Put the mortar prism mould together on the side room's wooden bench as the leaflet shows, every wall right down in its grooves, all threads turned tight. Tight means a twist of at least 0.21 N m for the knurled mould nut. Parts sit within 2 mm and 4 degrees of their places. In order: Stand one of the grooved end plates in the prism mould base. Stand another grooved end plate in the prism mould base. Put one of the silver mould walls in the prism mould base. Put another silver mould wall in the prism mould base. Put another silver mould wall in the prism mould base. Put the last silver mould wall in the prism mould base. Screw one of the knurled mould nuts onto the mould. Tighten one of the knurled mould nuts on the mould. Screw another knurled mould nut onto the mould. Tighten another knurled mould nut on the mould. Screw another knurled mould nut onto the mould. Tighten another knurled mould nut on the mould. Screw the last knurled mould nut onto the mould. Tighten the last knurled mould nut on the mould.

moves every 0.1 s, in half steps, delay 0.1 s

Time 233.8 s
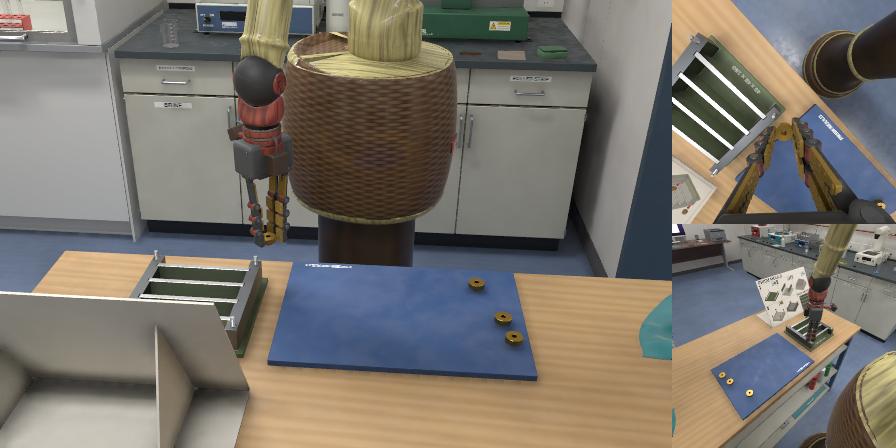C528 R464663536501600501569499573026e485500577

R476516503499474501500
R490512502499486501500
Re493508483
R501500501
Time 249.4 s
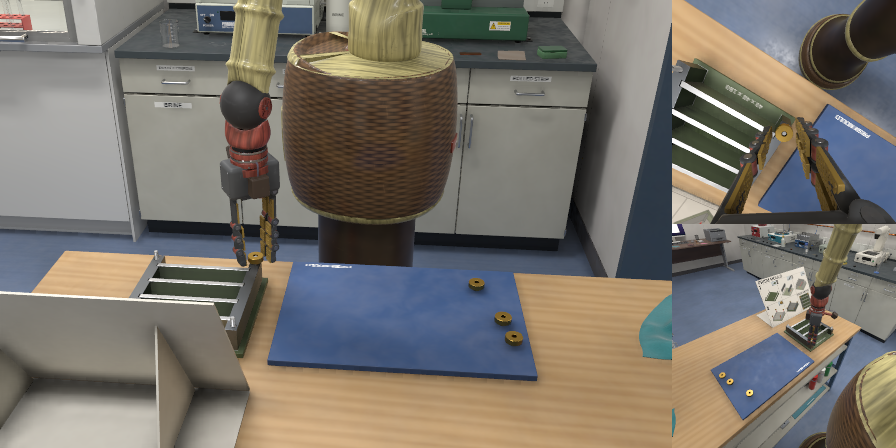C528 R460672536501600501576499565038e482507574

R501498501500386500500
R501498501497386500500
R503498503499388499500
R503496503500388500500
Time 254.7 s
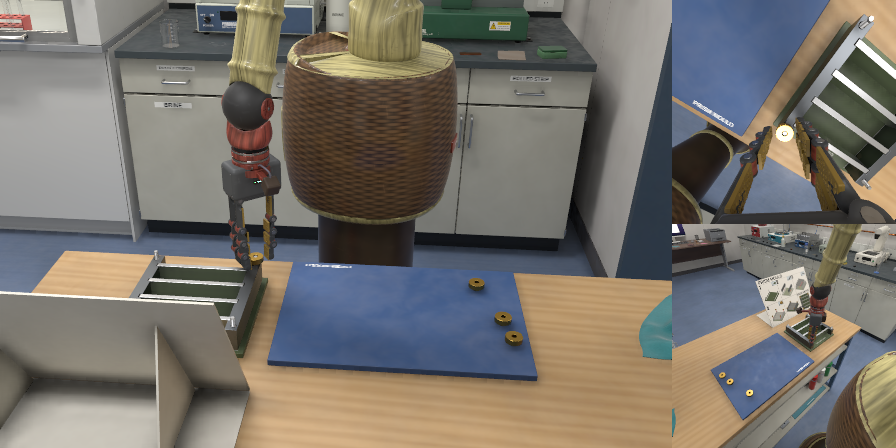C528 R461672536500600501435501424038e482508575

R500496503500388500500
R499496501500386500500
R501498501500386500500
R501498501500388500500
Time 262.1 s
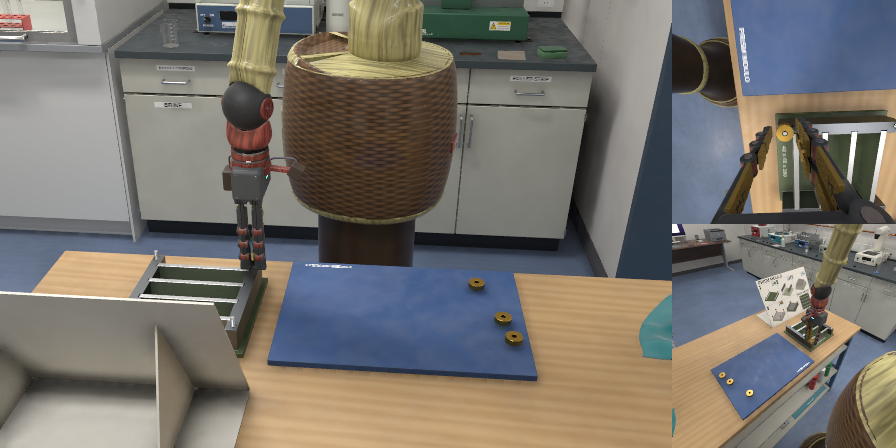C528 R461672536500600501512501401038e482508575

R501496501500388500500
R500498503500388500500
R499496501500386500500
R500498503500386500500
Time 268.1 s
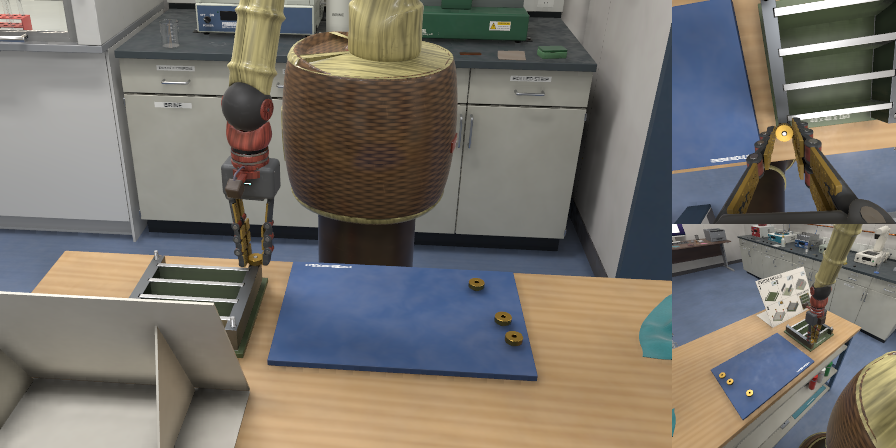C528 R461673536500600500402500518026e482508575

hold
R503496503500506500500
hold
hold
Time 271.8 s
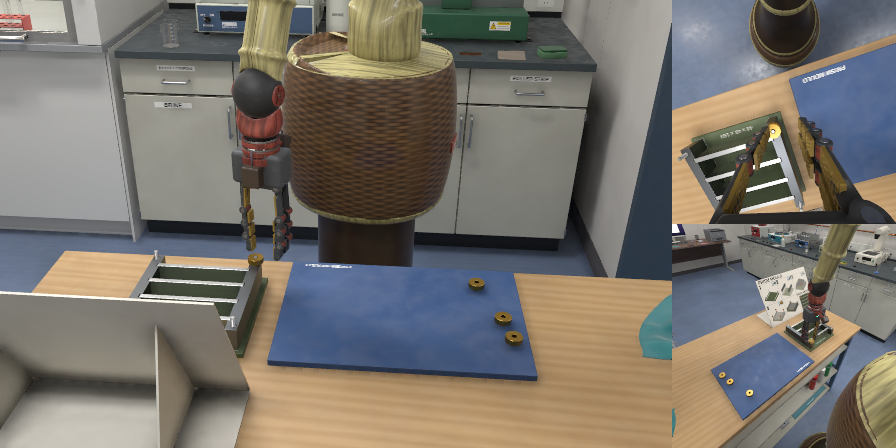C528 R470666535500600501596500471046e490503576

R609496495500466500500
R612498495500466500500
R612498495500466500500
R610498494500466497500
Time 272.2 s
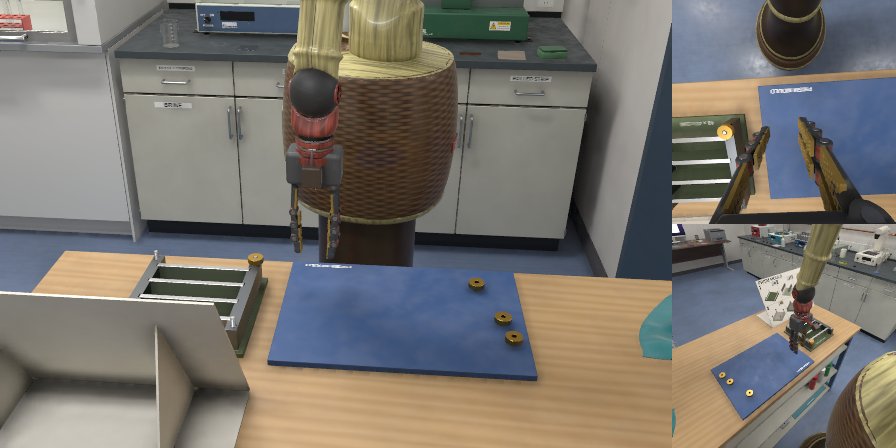C528 R493666534499600501600501496046e504500574

R609498495500466497500
R609496495500464497500
R609496495500464497500
R609498495500466497500
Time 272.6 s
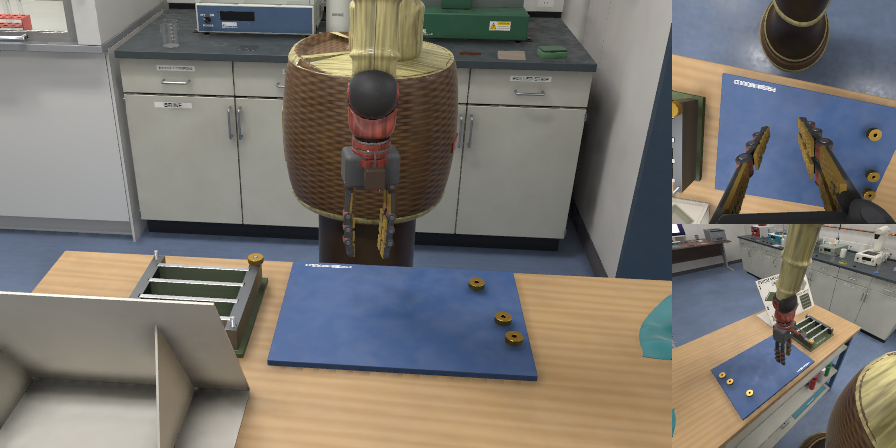C528 R516666533499600501598501522046e519500572

R609498495500466497500
R609498495500466497500
R609500495500466497500
R603504496500464497500
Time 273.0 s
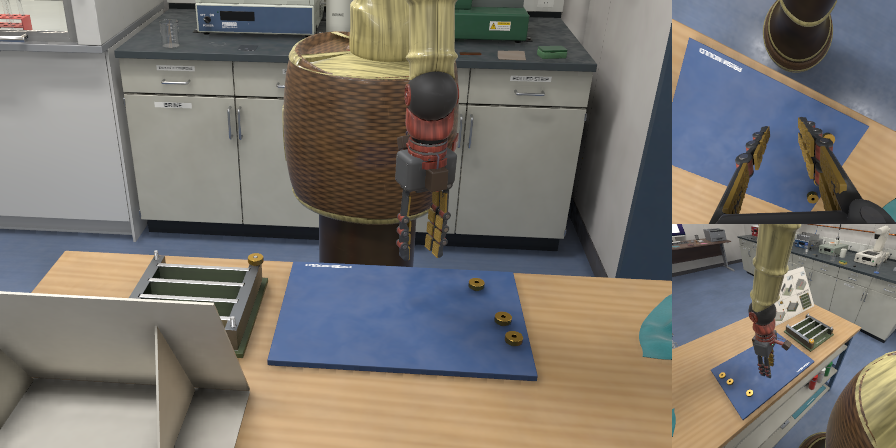C528 R542667532499600501588501548046e534501572

R595508496500464497500
R581514497500466497500
R565520496500466497500
R544526499500466497500
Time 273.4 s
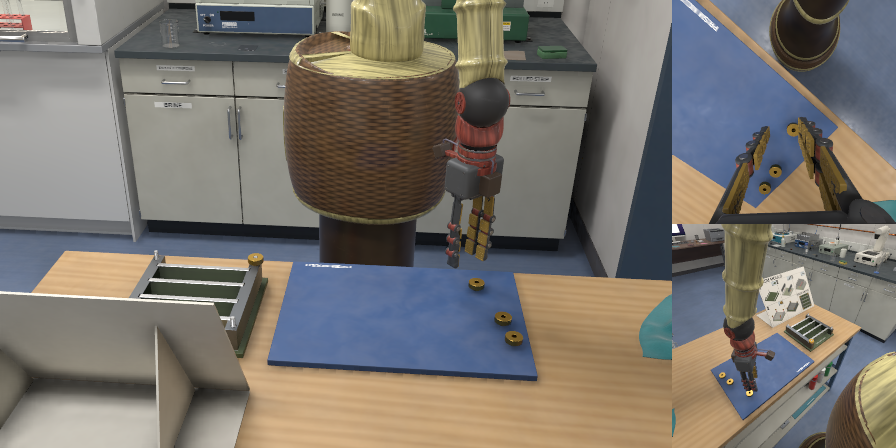C528 R557670531499600501575500567046e545505571

R527528500499466499500
R513522501499476499500
R504512501499488499500
hold
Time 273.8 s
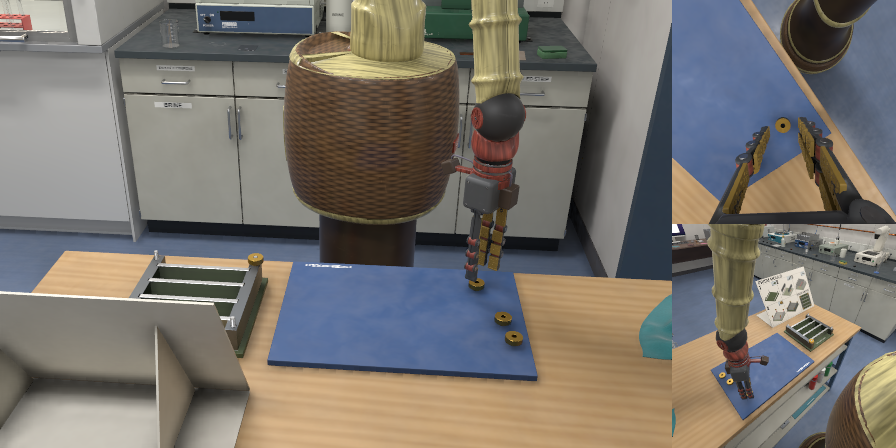C528 R561675530499600501562500579046e548509569

hold
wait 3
R497498503
hold
hold
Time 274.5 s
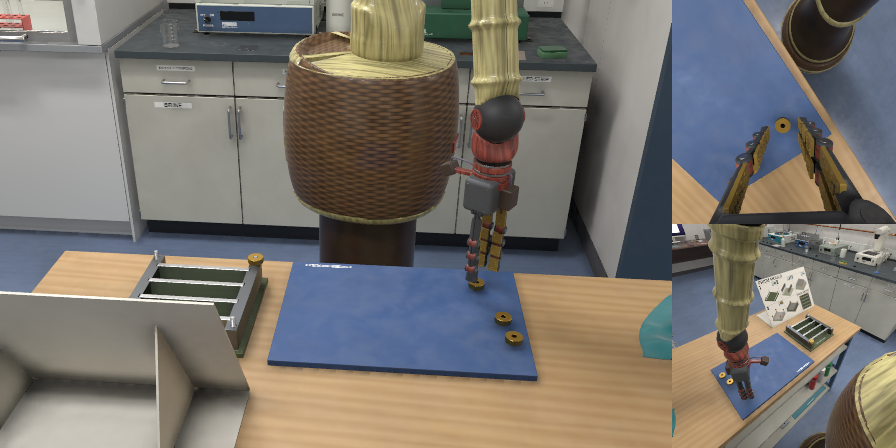C528 R561675531500600500562500579046e548509569

hold
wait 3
R496506502
R494516500
R496524502
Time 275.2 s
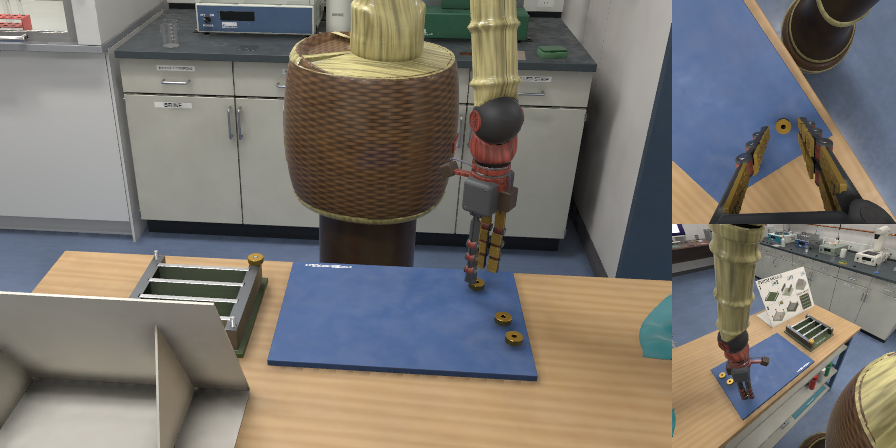C528 R560677531500600500562500579046e548511568

R499524501
R497518503
R497510503
hold
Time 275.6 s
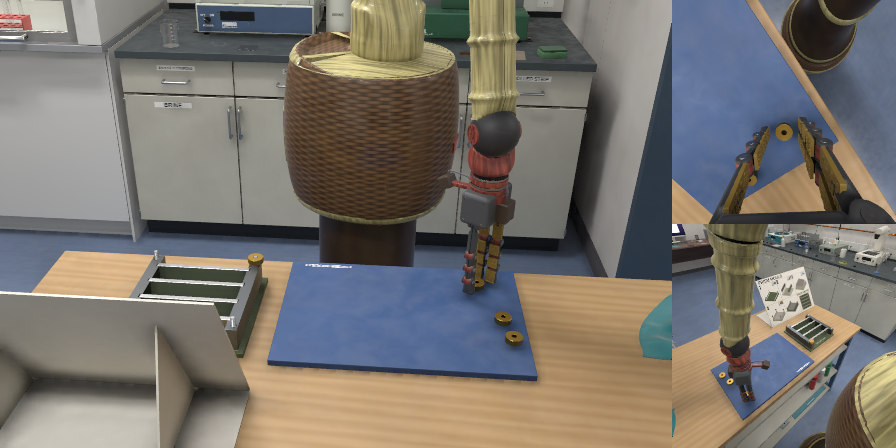C528 R560682530500600500562500579046e549514566

hold
R500498503500500500460
R500498503500500500460
R499496501500500500460
hold
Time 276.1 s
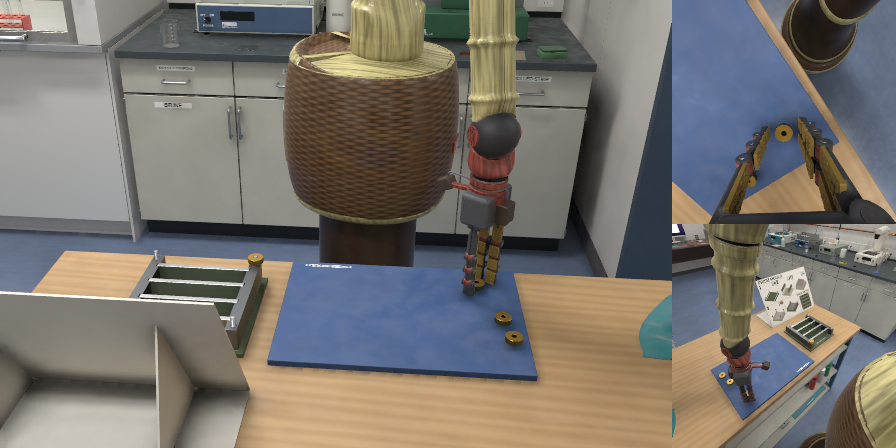C528 R560682530500600501562500579046e549515566

R497496503
R499498504500500500460
hold
hold
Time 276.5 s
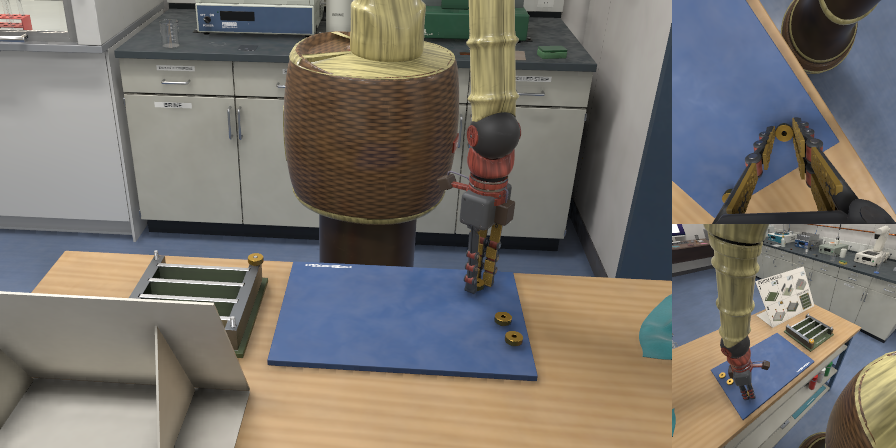C528 R560682531499600501562500579027e549515566

hold
hold
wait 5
R499484501
R499468501
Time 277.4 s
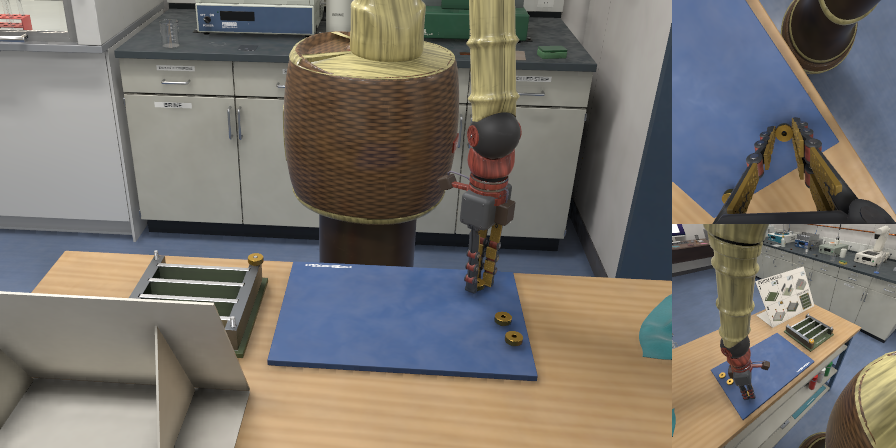C528 R560682531499600501562500579026e549514566

R493438499499496499500
R484418497500492500500
R462414488500482500500
R436428478500470500500
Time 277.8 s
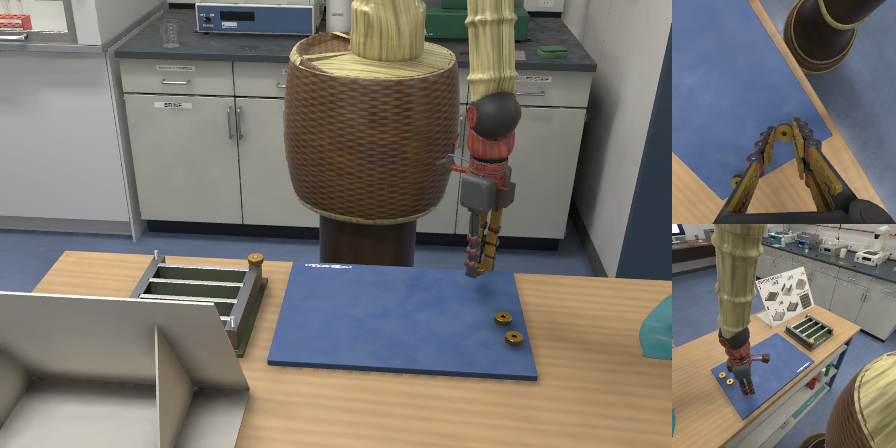C528 R558669530500600500558500581026e544503572

R413456468501464499500
R402480463501462501500
R396496461500462503500
R397496462499462501500
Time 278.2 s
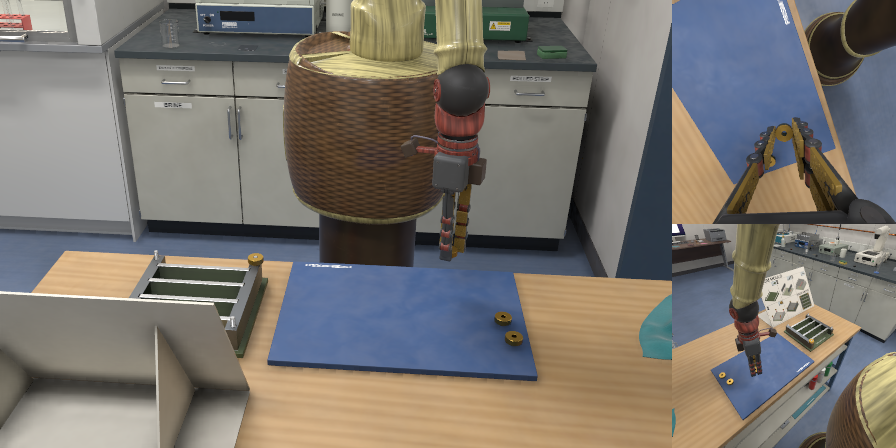C528 R537662521501600501532499595026e531500571

R396496463499464501500
R396496463499464501500
R396496463499462501500
R396496461499462501500
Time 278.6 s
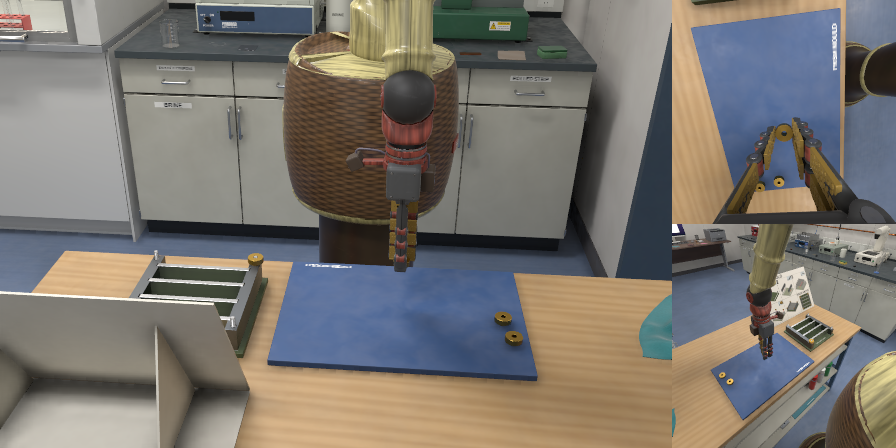C528 R519662514501600501509499600026e518503567

R396498463499462501500
R396498463499464501500
R396496463497464503500
R396496463499462501500
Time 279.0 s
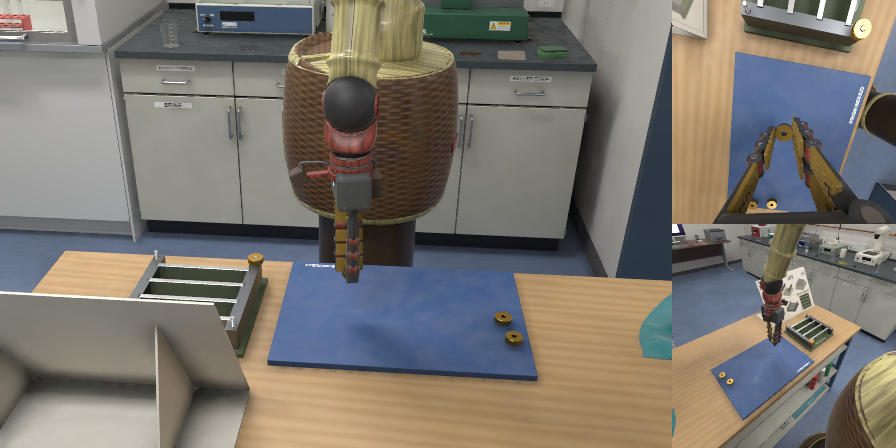C528 R497662506501600501482499598026e506507564

R397496462499462501500
R397496462499464501500
R403496464499464501500
R409498467499462501500
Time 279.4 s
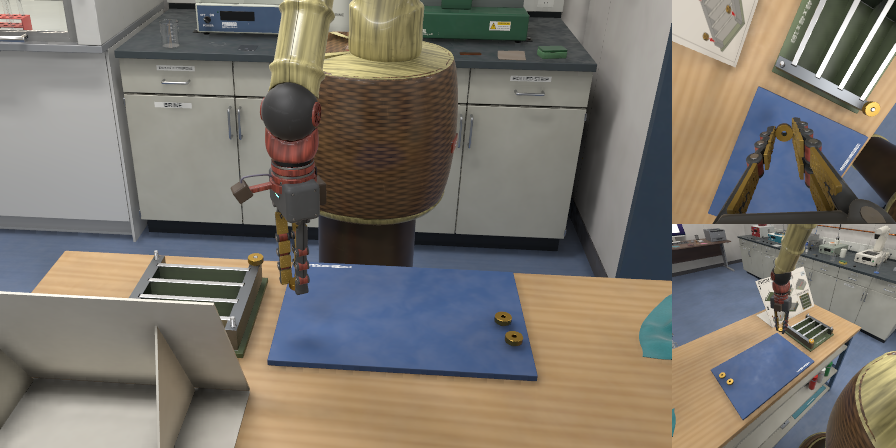C528 R476662497501600501456500590026e494513561

R420500472499462501500
R434504478499464501500
R451508483497464503500
R465514488499464501500
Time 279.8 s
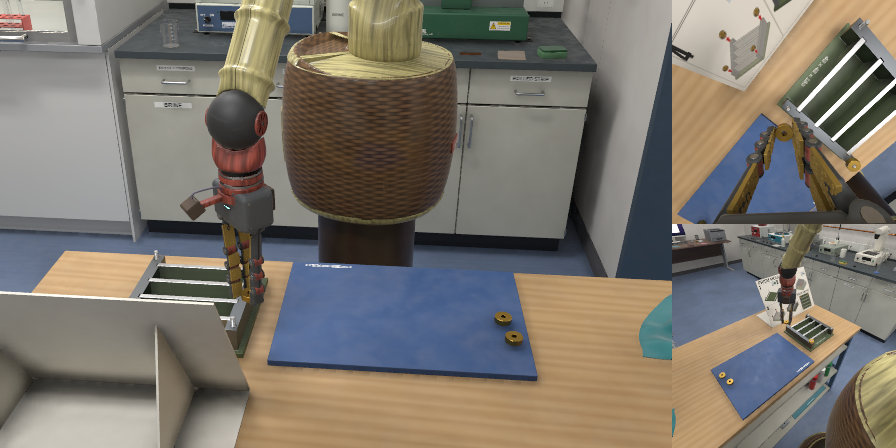C528 R460663491501600501433500574026e487520559

R480512493499476501500
R493510499499488501500
R500504503
hold
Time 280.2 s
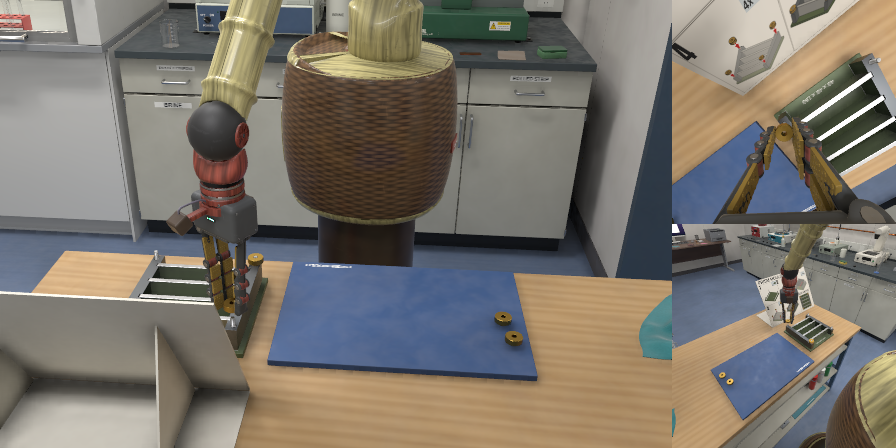C528 R456666489500600501422500563026e485523558

R501496501
hold
hold
hold
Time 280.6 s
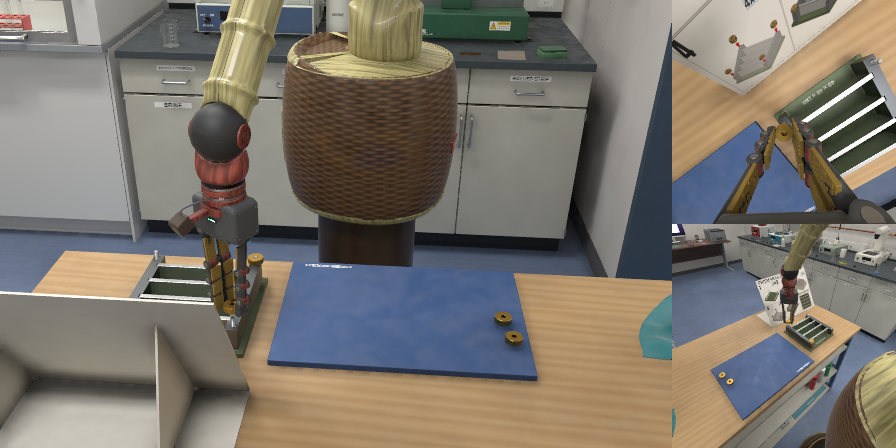C528 R456666489500600501423500563026e485523558

hold
R503496503
hold
hold
hold
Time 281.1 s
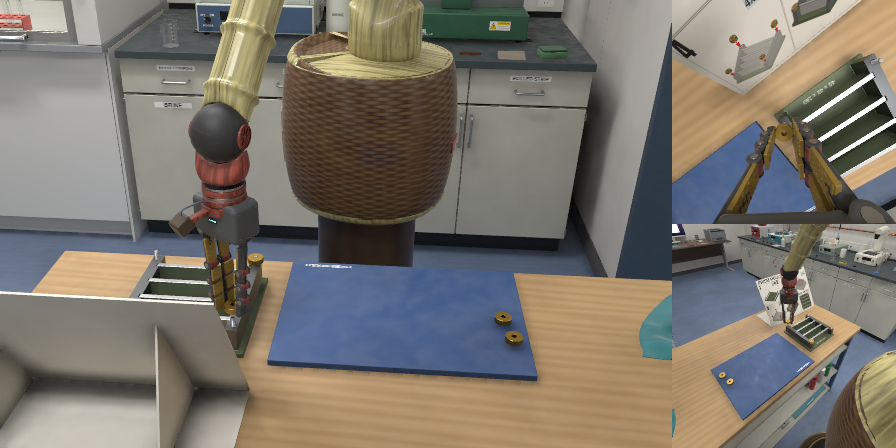C528 R456666489500600500423500563026e485523558

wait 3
R499500501
R497504500
R497506500
R499506501
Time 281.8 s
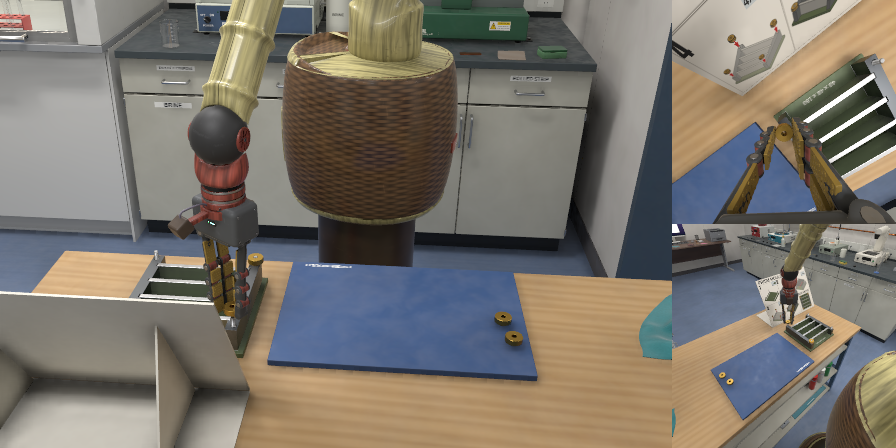C528 R456668489500600501423500563026e485524558

R500504503
R502504504
R503504503
R501506501
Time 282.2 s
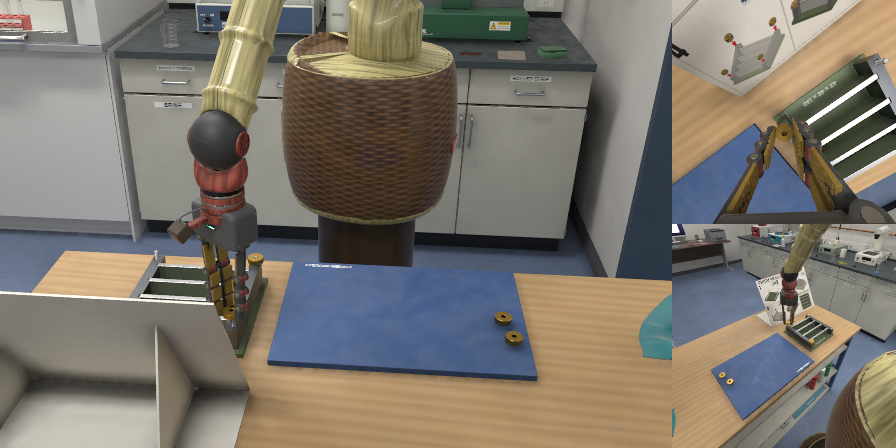C528 R456669489500600500423500563026e485525557

hold
hold
hold
R500500503
R500504503
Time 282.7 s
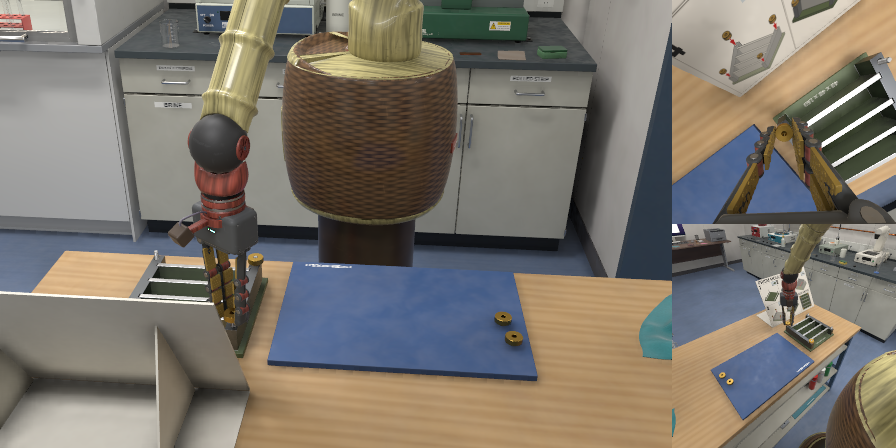C528 R456670489500600500423500563026e485526557

R501506501
R501504501500506500500
R501500501500544500500
R500500500500586500500
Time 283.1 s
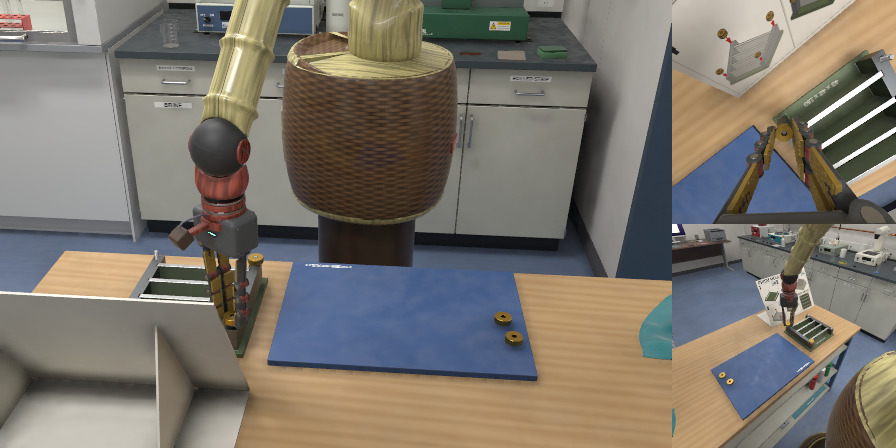C528 R456671489500600501431500572026e485527557

R499500501500608500500
R499500501500614500500
R499500501500614500500
R499500501500614500500
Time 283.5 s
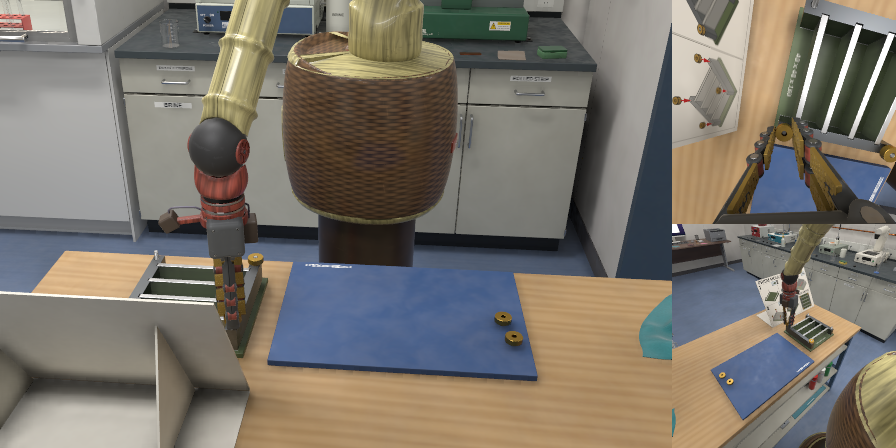C528 R456671489500600501503499600026e484527557

R499500501500614500500
R499500501500614500500
R499500501500614500500
R500500503500614500500
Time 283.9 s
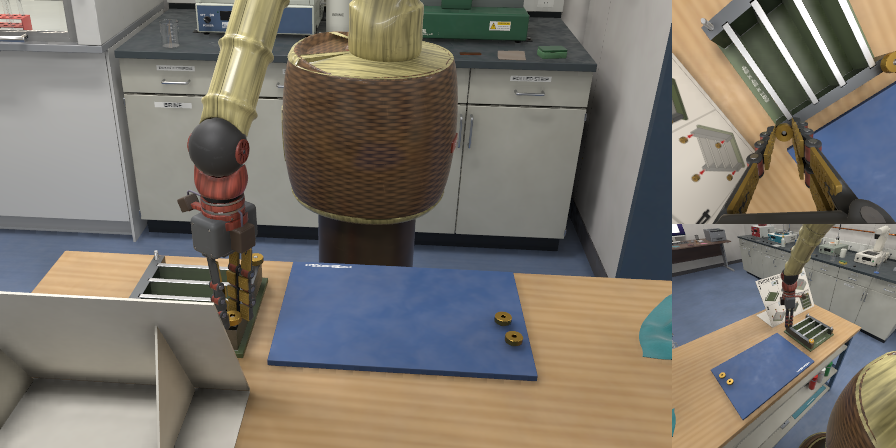C528 R456672489500600501575499566026e484527557

R500500503500614500500
R500500503500612500500
R500500503500612500500
R500500503500614500500
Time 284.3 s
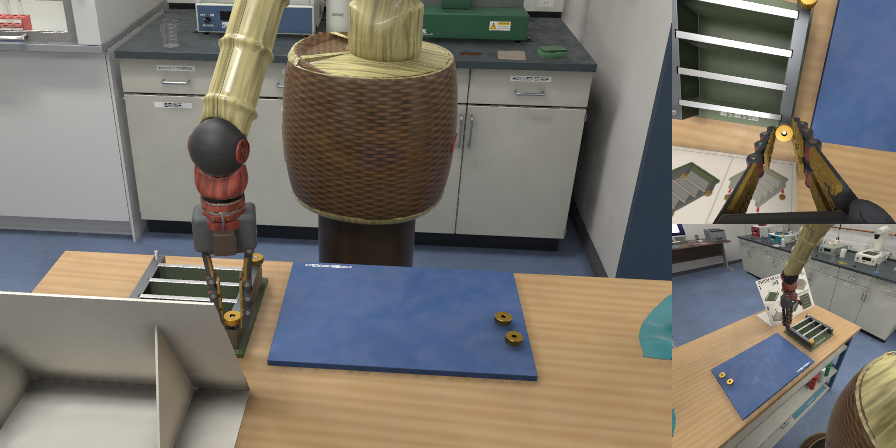C528 R456672489500600501598500481026e484527557

R500500503500614500500
R500500503500614500500
R500500503500614500500
R500500503500614500500
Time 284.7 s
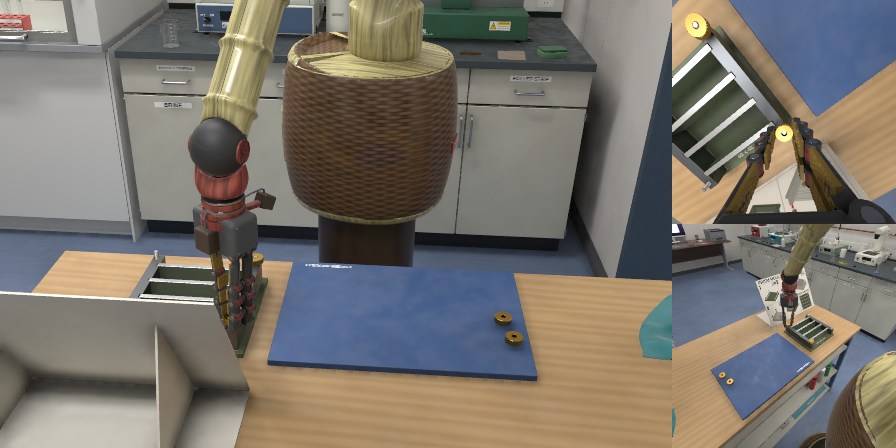C528 R456672489500600501553500415026e484527557

R500500503500614500500
R500500503500612500500
R500500503500612500500
R500500503501614501500
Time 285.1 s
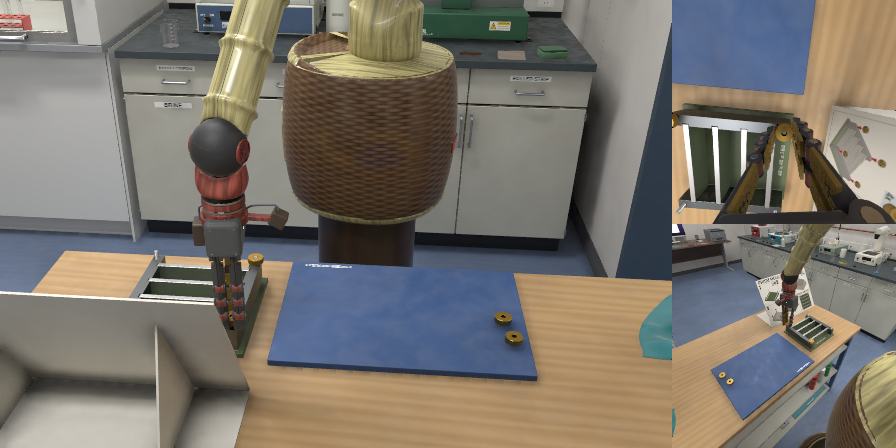C528 R456672489500600500474501403026e484527557

R500500503501614501500
R501500501500614500500
R501500501500614500500
R501500501500614500500
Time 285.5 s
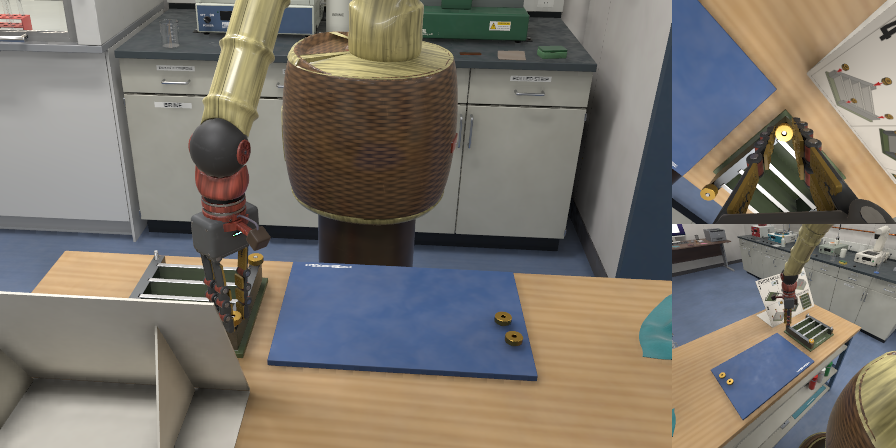C528 R456672489500600501417501444026e485527557

R501500501500614500500
R501500501500606500512
R501500501500572500500
R501498501500534500500
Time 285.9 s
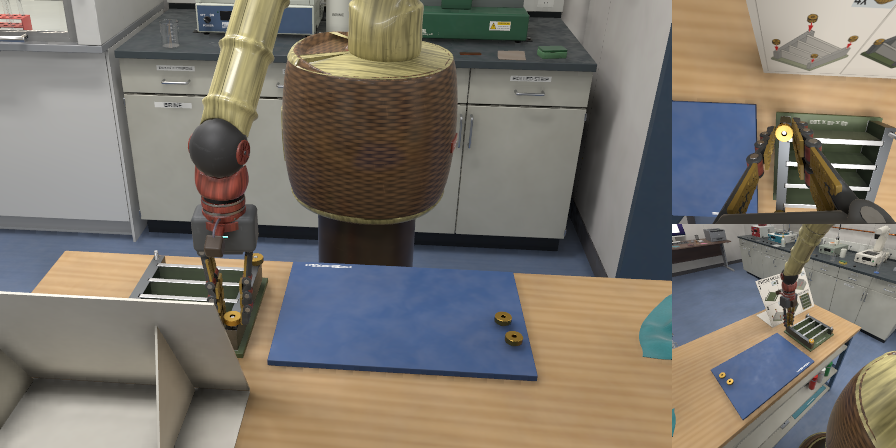C528 R456672489500600501401500511026e484527557

R501498501500512500500
hold
hold
hold
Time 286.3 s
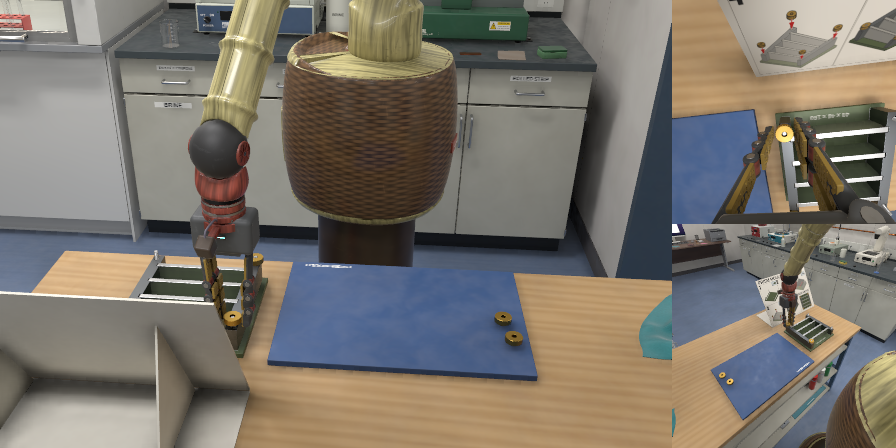C528 R456672489500600501401500516038e485527556

hold
hold
hold
R500496503500454500500
R500496503500408500500
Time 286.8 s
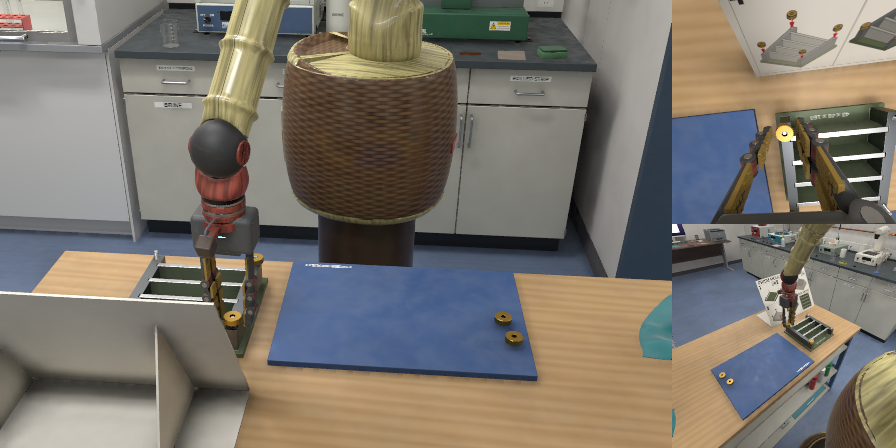C528 R456672489500600501401500513038e485527557

R500496503500388500500
R502496504500388500500
R502496504500388500500
R500496503499388499500
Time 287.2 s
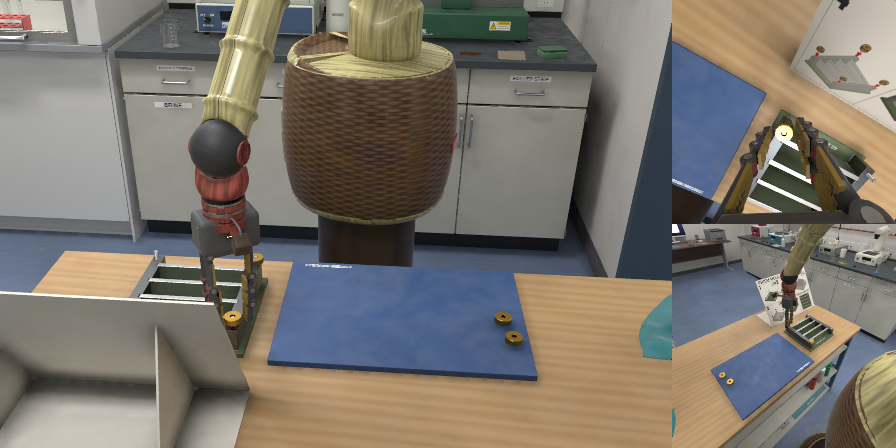C528 R456672489500600501429501430038e485527557

R500496503499386499500
R500496503500386500500
R500496503500388500500
R500496503500388500500
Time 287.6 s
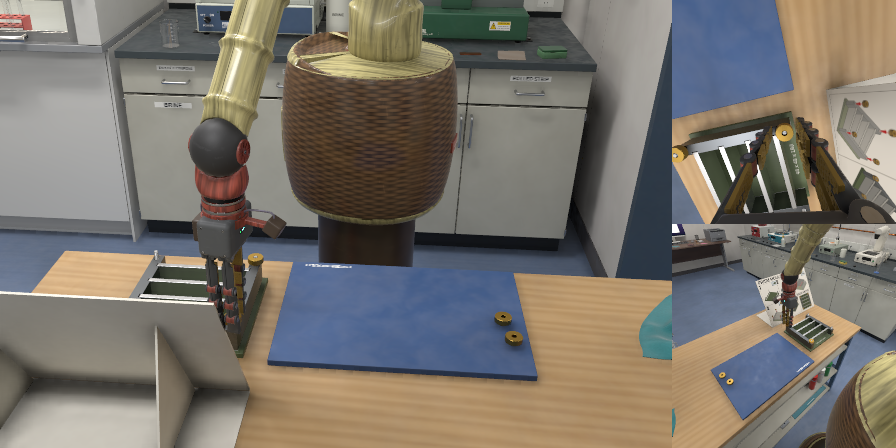C528 R456672489500600501493501400038e485527557

R499498501500388500500
R499498501500386500500
R500496503500386500500
R500496503500388500500
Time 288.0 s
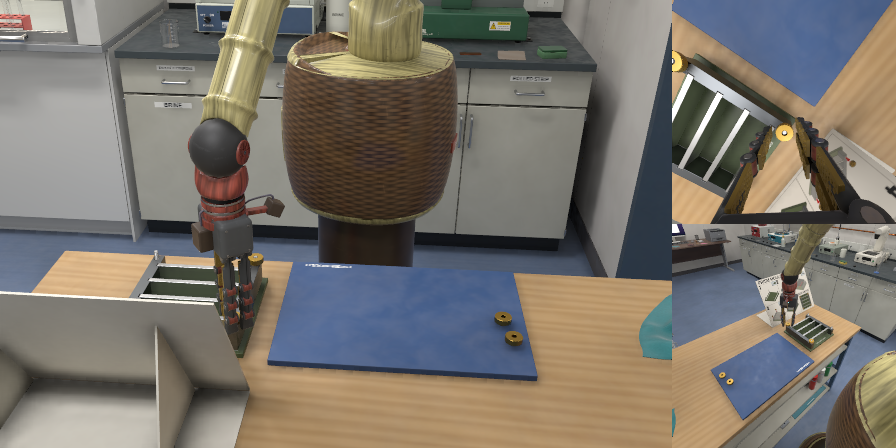C528 R455672489500600501568501427038e484527557

R501496501500388500500
R500496500500388500500
R500496500500388500500
R501498501500386500500
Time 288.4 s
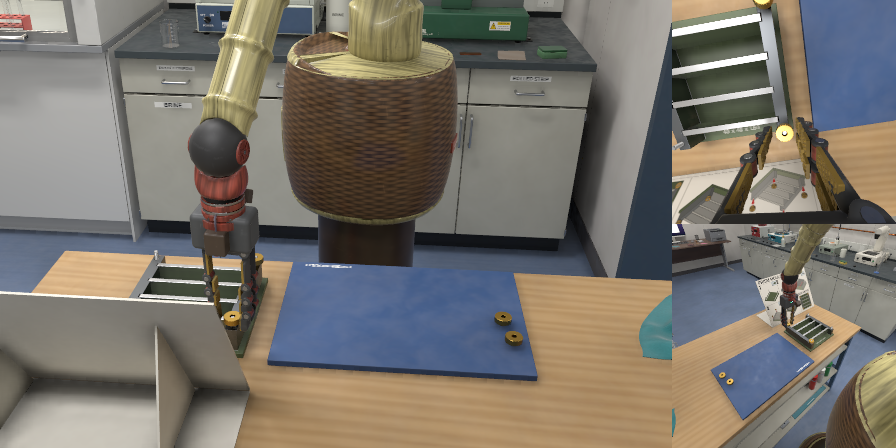C528 R455672489500600501599500510038e484527557

R501498501500386500500
R501496501500388500500
R501496501500388500500
R501496501500388500500
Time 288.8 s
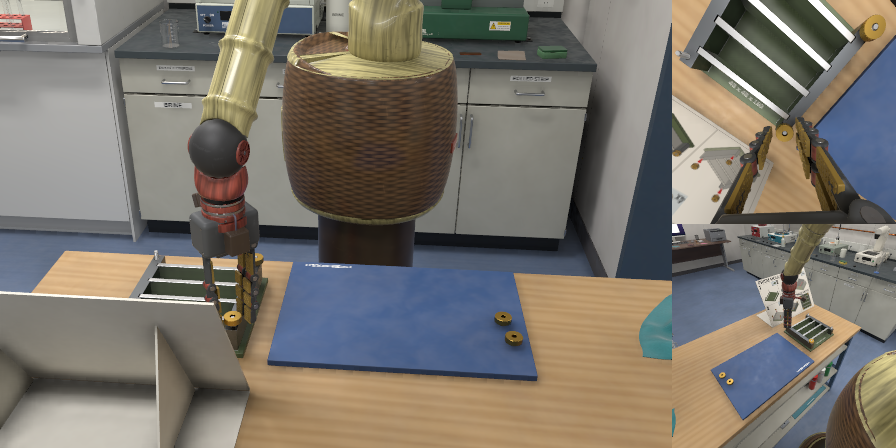C528 R456672489500600501560499580038e484527557

R501496501500386500500
R501496501499386499500
R501496501499388499500
R500498503500388500500
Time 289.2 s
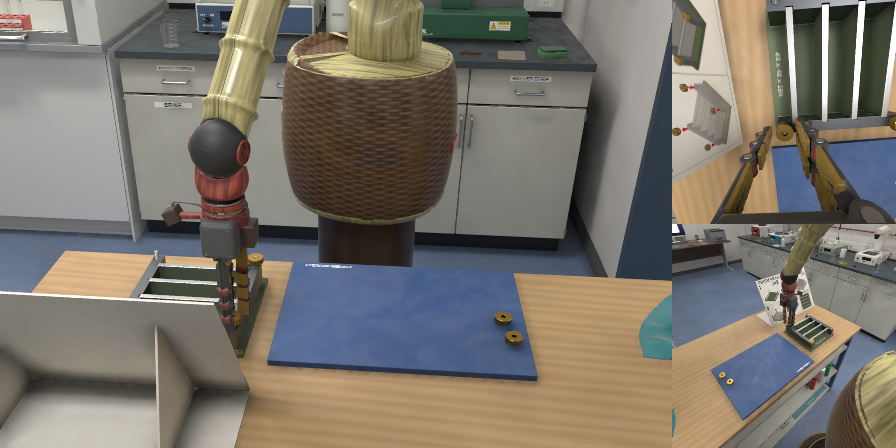C528 R456672489500600501492499600038e484527557

R500498503500388500500
R503496503500394500462
R503496503500428500500
R503496503500466500500
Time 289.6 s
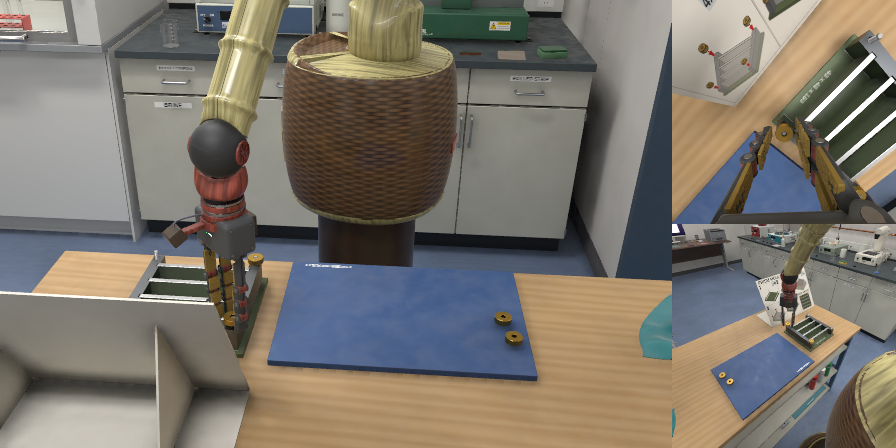C528 R456672489500600501422499563038e485527557

hold
R499496501500506500500
R499496501500546500500
R500496503500586500500
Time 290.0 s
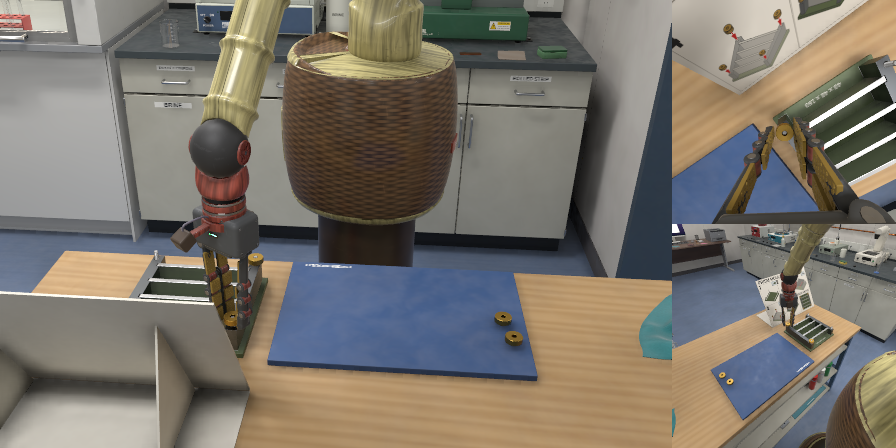C528 R456672489500600501423499564027e484527557

R501496501499608501500
R499496501499614501500
R499496501500614500500
R499496501500612500500
